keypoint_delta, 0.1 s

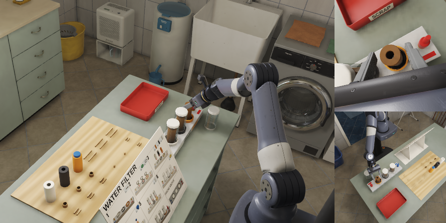R 214 1078 1366, -49 78 40, 63 0 77, 58. Base. Camera 1198, 7 64 77, 99 -10 0

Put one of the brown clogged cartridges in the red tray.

R500511500
